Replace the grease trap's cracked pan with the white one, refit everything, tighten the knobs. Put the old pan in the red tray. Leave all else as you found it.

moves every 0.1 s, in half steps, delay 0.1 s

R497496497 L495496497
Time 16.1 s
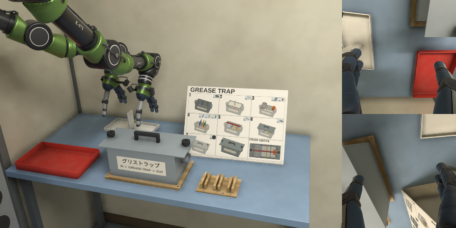C524 R464665605500600500541500591126t500425646i512574647m488574647e437578547 L429654610500600500459500409126t500575645i512426647m488426647e372565578

E510498
E535494
R496498498 E568489
E599484
E617482
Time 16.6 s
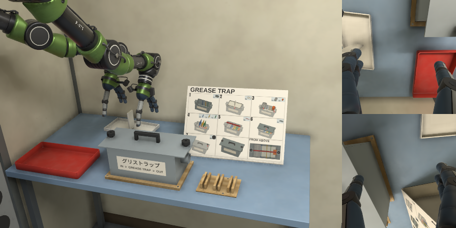C524 R464665605500600500541500591126t500425646i512574647m488574647e438578547 L429654610500600500459500409126t500575645i512426647m488426647e372565578

E617481
E599484
E566489
hold
hold
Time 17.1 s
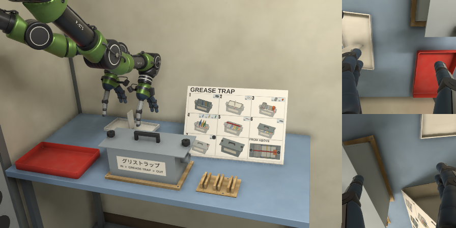C524 R464665605500600500541500591126t500425646i512574647m488574647e438578547 L429654610500600500459500409126t500575645i512426647m488426647e372565578

hold
hold
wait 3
R497490497e502488505 L494490496e501490502
R497480497e502478505 L494480496e501480502
R497472497e502468505 L496472495e502470504
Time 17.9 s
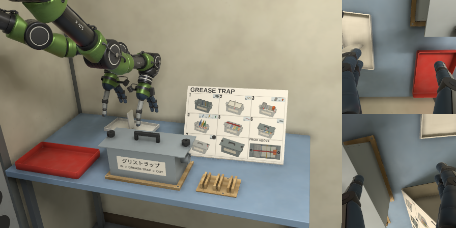C524 R464664605500600500541500591126t500425646i512574647m488574647e438578547 L429653610500600500459500409126t500575645i512426647m488426647e372565578

R497474497e503468507 L496474495e503468503
L494484496e504478505
Le502486505
hold
hold
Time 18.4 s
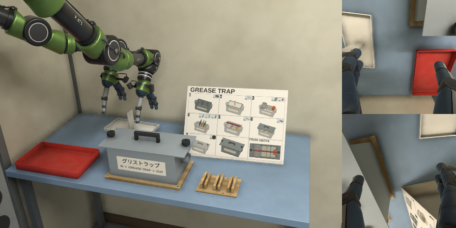C524 R464661605500600500541500591126t500425646i512574647m488574647e438574547 L429650610500600500459500409126t500575645i512426647m488426647e372561578

R496496511507540495500t500504500i500496500m500496500 L478502525507530495500t500496500i500504500m500504500
R495496522511580491500t500512500i500488500m500488500 L462508552514564492500t500488500i500512500m500512500
R490494522511612491500 L451514568516596486500t500488500i500512500m500512500
R486490513507622495500t500511499i500490499m500490499 L448512565516614486500t500489500i500511500m500511500
R477486503503626501500t500511499i500490499m500490499 L443510549510624489500t500489500i500511500m500511500
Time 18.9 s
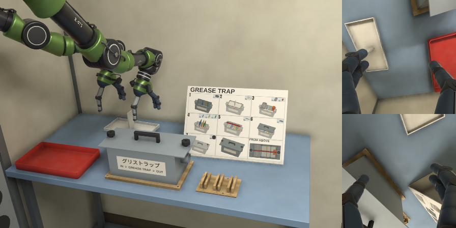C524 R463660609506600504581493559106t500438646i512561647m488561647e437579542 L423652620508600505424510435106t500562646i512439647m488439647e368566577

R471484498500628504500t500511500i500489500m500489500 L435506535507628495500t500489500i500511500m500511500
R464484498501628506500t500512500i500488500m500488500 L423502528503630501500t500489500i500511500m500511500
R464486503501628506500t500513500i500487500m500487500 L411500526503632507500t500489500i500511500m500511500
R466488506502628504500t500512500i500488500m500488500 L404500530505632511500t500489500i500511500m500511500
R469488509502628504500t500512500i500488500m500488500 L399500538506632513500t500489500i500511500m500511500
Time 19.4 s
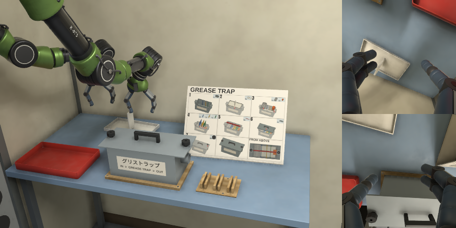C524 R458658610505600499598495481074t500454645i512545646m488545646e434587532 L411653627512599499402512512077t500547646i512454647m488454647e357579571

R472488510503628501500t500512500i500488500m500488500 L400500546507632510500t500489500i500512500m500512500
R473488512502628499500t500505500i500496500m500496500 L404500554508632508500t500499500i500501500m500501500
R472488515499628498500t500516497i500488498m500488498 L406502559507632506500t500490498i500508499m500508499
R470486516500622500500t500503500i500498500m500498500 L409502562506630504500t500496500i500504500m500504500
R477490512502588499500t500515496i500488498m500488498 L411504561505620502500t500495500i500505500m500505500
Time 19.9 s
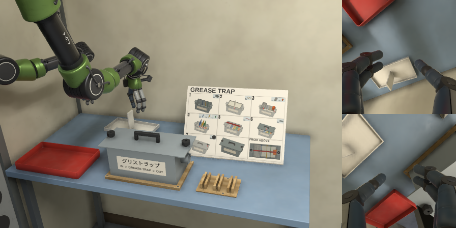C524 R452656612502600494537494407040t500472644i512530646m488530646e424595519 L389654638502600494459507591050t500533645i512467646m488467646e337593561

R486492508t500495501i500501501m500501501 L419504558504604500500t500490498i500508499m500508499
R495496502502518499500t500495501 L443502543504570498500t500478493i500517496m500517496
L469500525504538498500t500501500i500500501m500500501
Li500495501m500495501
L497498499
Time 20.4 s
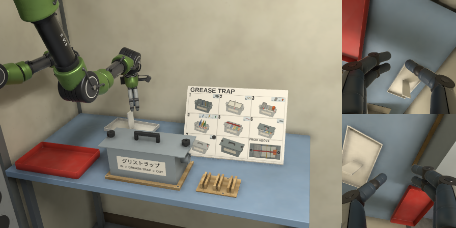C524 R450655614501600495516495401045t500468645i512530647m488530647e422596518 L378655646499600495507505600037t500527644i512473646m488473646e329595560

hold
hold
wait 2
R498498496 L498498496
R498498495
hold
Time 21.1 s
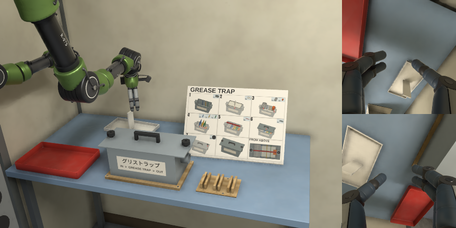C524 R450655614501600495517495402045t500468645i512530647m488530647e422596518 L378655646500600495507505600046t500532645i512469647m488469647e329596559

L498498496
hold
hold
hold
B499498500
B496492501
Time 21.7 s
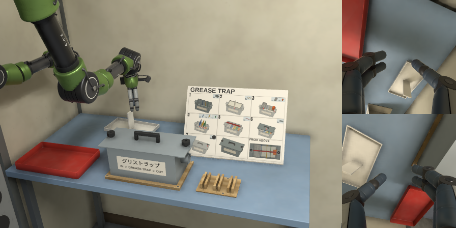C524 R450655613501600495517495402045t500468645i512530647m488530647e422596517 L378655646500600495507505600046t500532645i512469647m488469647e328596559

B492483503
B488474504
B483466505
B480458506
B477451507
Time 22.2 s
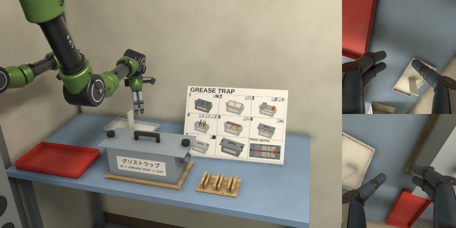C524 R457655604501600495518495402045t500468645i512530647m488530647e429596509 L385655636500600495506505600046t500532645i512469647m488469647e335596550

B474446508
B472442508
B471439509
B471438509
B471438509
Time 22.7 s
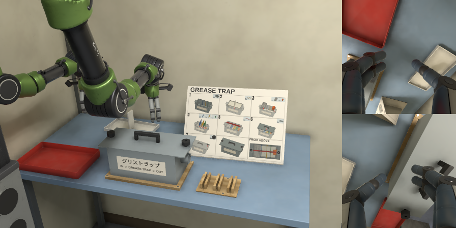C524 R478655579501600495521495402045t500468645i512530647m488530647e455596482 L405655608500600495502505600046t500532645i512469647m488469647e359596519

B471438509
B472440509
B473444508
B476450507
B479456506
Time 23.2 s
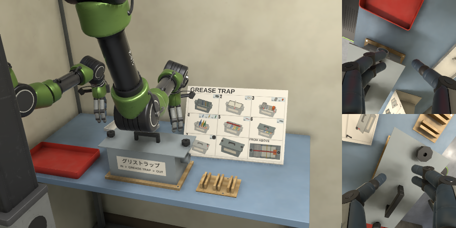C524 R499655557501600495524495403045t500468645i512530647m488530647e477596460 L424655584500600495499505600046t500532645i512469647m488469647e381596494

R494498502 B482463505
B485470504
B490479503
B494488502
hold
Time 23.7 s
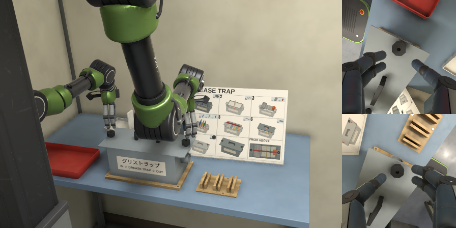C524 R508655547501600495526495403045t500468645i512530647m488530647e487596450 L433654573500600495498505600046t500532645i512469647m488469647e390596483

hold
hold
hold
hold
hold
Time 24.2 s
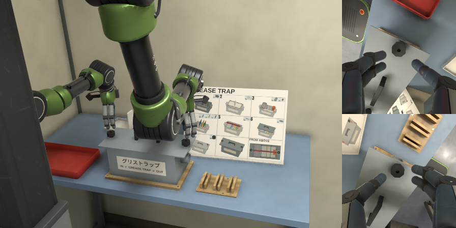C524 R507655548502600495526495404045t500468645i512530647m488530647e488596449 L432655573500600495498505600046t500532645i512469647m488469647e391596482

R493510498500514500500 L492510494500496500500
R485524501500526500500 L481524494500494500500
R484540501500532500500 L478540497500492500500
R490546501500528500500 L484546497500492500500
R494548500500518500500 L493548498
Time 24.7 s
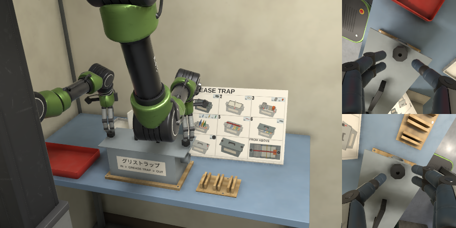C524 R506660548501600495511495401045t500468645i512530647m488530647e487596449 L430660572500600495494505600046t500532645i512469647m488469647e390596481

R497542499 L499542498
R501528497 L501528497
hold
hold
hold
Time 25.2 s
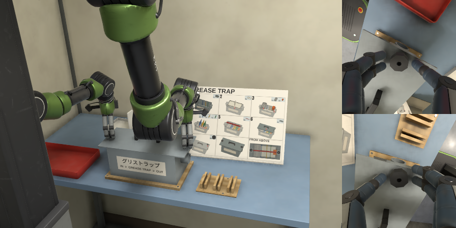C524 R506666548500600494507494400045t500468645i512530647m488530647e487596450 L430666572500600495493505600046t500532645i512469647m488469647e391596482

hold
hold
hold
L498498501
hold
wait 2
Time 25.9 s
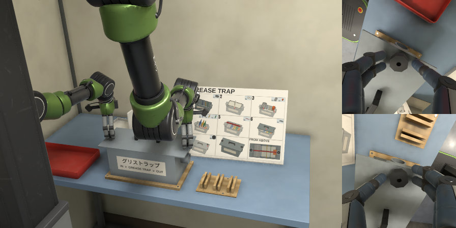C524 R505666548500600495507495400045t500468645i512530647m488530647e487596450 L430666573500600495493505600046t500532645i512469647m488469647e391596482

R496498499500498500500t500504500i500496500m500496500 L497498499500498500500t500496500i500504500m500504500
R494500500502494499500t500512500i500488500m500488500 L497498499500494500500t500489500i500512500m500512500
Lt500489500
Rt500508498i500493498m500493498 Lt500492498i500506498m500506498
Rt500499500i500497500m500499500 Lt500498500i500502500m500501500
Rt500508497i500493498m500493498 Lt500492498i500506498m500507498
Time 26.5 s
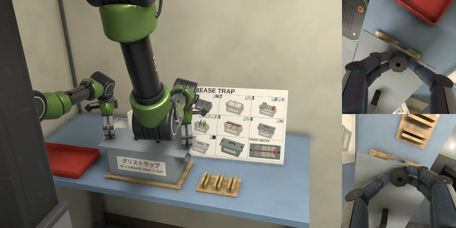C524 R505666548501600495510495401027t500477645i512521646m488522646e487596449 L430666573500600495490505599027t500522645i512479646m488478646e391596482

Rt500519494i500486496m500485496 Lt500481493i500515495m500516495
R499498498500494500500t500529486i500477491m500477491 L499498498500494500500t500470485i500524490m500525490
R499498496498456501500t500529485i500477490m500476490 L499498496500458500500t500470485i500524491m500525490
R499496496498414501500t500527487i500478491m500478491 L499498496500418500500t500473487i500522492m500523491
R498496494500380500500t500524489i500480492m500480492 L498496494500384500500t500475488i500521492m500522492
R498496494503362501500t500523490i500481493m500481493 L498496494503368501500i500520492m500521492
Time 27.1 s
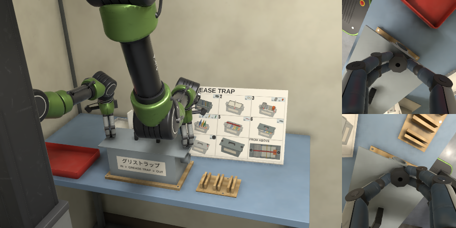C524 R505666548502600494529494404022t500480644i512519646m488520646e488595451 L430666573502600494472506596022t500520644i512481646m488480646e392595484

R499496496503354501500t500522491i500482493 L499496496503362501500t500476489i500519493m500520492
R499496496501352502500m500482493 L497496497501360502500t500477490i500518493m500519493
R499496496501352502500t500521491 L499498496501360502500t500478490
R499496496499352503500 L499498496499360503500i500517493
R499496496499352503500i500483494m500483494 L499498496498360501500t500479491i500517494m500518493
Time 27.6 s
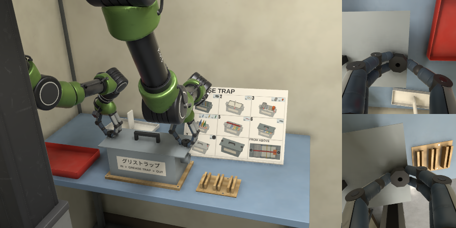C524 R504666548506600500598494482022t500480644i512519646m488520646e494587466 L429666572506600499403506522022t500520644i512481646m488480646e401586498

R501496496499352503500t500521492 L499498496498358501500
R501496496498352501500 L499496496498358501500
R501496496498352501500 L499496496498358501500
R501496496497352499500 L499498496498360501500
R501496497498352501500 L499498498499360498500
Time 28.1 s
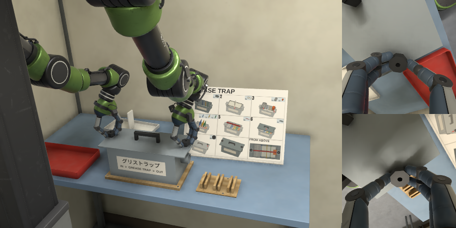C524 R505666547503600505565494576022t500480644i512519646m488519646e495575481 L430666572503600505429506430022t500520644i512481646m488480646e404576511

R501496497499352498500 L499498498499358498500
R501496497499350498500 L499498498499358498500
R501496497499350498500 L499498498499358498500
R501496497499352496500 L499498498499358496500
R501496497499352496500t500520492i500484494m500484494 L499498498501358496500
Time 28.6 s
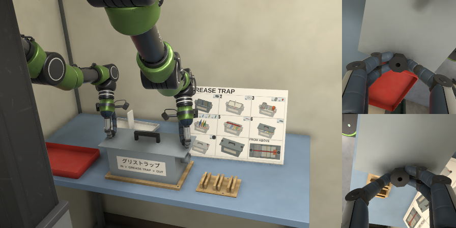C524 R505666547497600506467493594023t500480644i512519646m488519646e488577480 L430666572497600506520506402022t500520644i512481646m488480646e397580509

R499496498501352496500 L499498498501358496500
R499496498501352497500 L497498499501358497500
R499496498501352497500 L497498499501358497500
R499496498501352497500 L497496499501358497500
R499496498503352497500 L497498499503358497500
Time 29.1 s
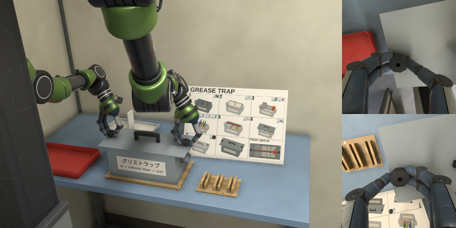C524 R505666548493600501402493519023t500480644i512519646m488519646e484589465 L430666572493600502593507464023t500520644i512481646m488480646e390590496

R497496499503352497500 L497498499503358497500
R497496499503352497500 L497496499503358497500
R499496498504356499500 L497496499505362496500
R499496498504362499500 L500496500506368498500
R500496500504398499500 L500496500506402498500
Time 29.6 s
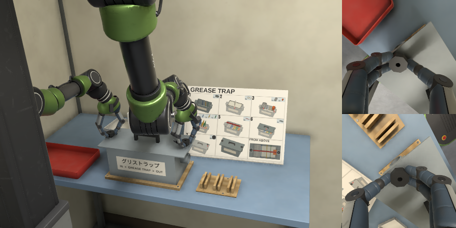C524 R505666548496600495434493425023t500479644i512519646m488519646e484595452 L430666573495600495581507559023t500520644i512481646m488480646e387596484

R500496500504440499500
L502496499504476499500
hold
L502496499502498499500
hold
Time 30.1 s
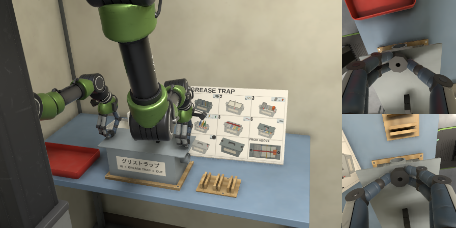C524 R505666548498600495465495407023t500480644i512519646m488520646e485596450 L430666573497600495556506583023t500520644i512481646m488480646e387596482

R501496497502502499500t500512496i500490497m500490497 L501496497502502499500t500487496i500510497m500511497
R499496498502504499500t500502500i500498500m500498500 L499498498502504499500t500498500i500502500m500502500
R499496496500506500500t500499500i500501500m500501500 L499496498502506499500t500501500i500499500m500499500
R499496496t500498500i500502500m500502500 L499496498t500502500i500498500m500498500
R499494498500518500500t500497499i500503499m500503499 L501494497500518500500t500503499i500497499m500497499
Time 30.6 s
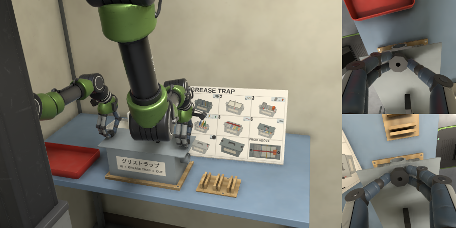C524 R505666548498600496462495408027t500477645i512521647m488522647e485596449 L430665573497600496558505581027t500523645i512479647m488478647e387596481

R501494496500554500500t500494500i500507500m500507500 L501494497500556500500t500506500i500493500m500493500
R501494496500594500500t500491501i500510500m500509500 L499492496500594500500t500508500i500490500m500491500
R501496496500624500500t500494501i500507500m500507500 L499494496500624500500t500506501m500493500
R500496500500640500500m500503500 L501496497500640500500i500496500
R502496499500646500500t500499500m500501500 L502498499500646500500m500499500
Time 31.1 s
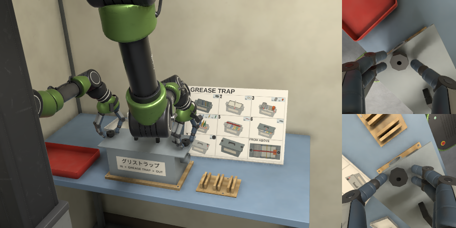C524 R505665547495600497421494439044t500469645i512530647m488530647e484595452 L430665572494600498591506541043t500530645i512470646m488470646e387595484

R502496499499650498500 L502498499499650498500t500501500
R503496497499650498500 L501498497497650499500
R501496497497650499500 L501496496497650499500
R501496496497648499500 L500496494497648499500
R500496494496648501500 L498496494498648501500
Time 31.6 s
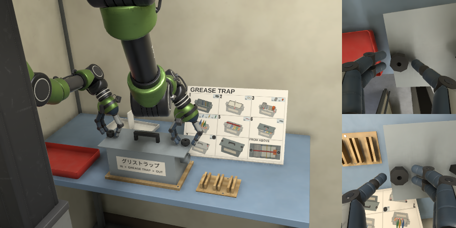C524 R505665548495600504412493548045t500469645i512530646m488530647e484585470 L430665572496600505574507433045t500531645i512469646m488469646e392586501

R499496492496648501500 L498496494496648501500
R497496492496648501500 L498496494497648503500
R498496494496648501500 L498496494497648503500
R498496494499648503500 L498496494499648503500
R498496494499650503500 L498496494499648503500
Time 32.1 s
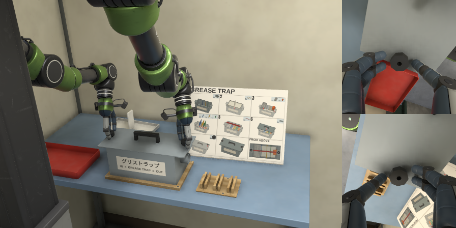C524 R505665548500600506488494599045t500469645i512530646m488530647e489576481 L429665572501600506489506401045t500532645i512469646m488469646e398578510

R497496492499650503500 L496496495499650503500
R496496495499650504500 L497496497499650504500
R497496497499648504500 L497496497501650504500
R497498497501648504500 L497496499501648504500
R496496499501648504500 L497498499501648504500
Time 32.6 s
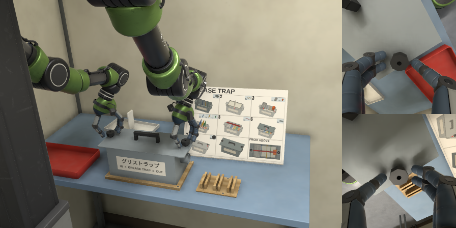C524 R505665548506600503586494551045t500469645i512530646m488530647e495580475 L430665572506600501404506471045t500532645i512469646m488469646e403582504

R496498499501650502500 L496498499501648504500
R496498499501650502500 L497498499503650501500
R497498499503650501500 L497498499503650501500
R497498499503650501500 L498498501503650501500
R498502501504648501500 L498502501503648501500
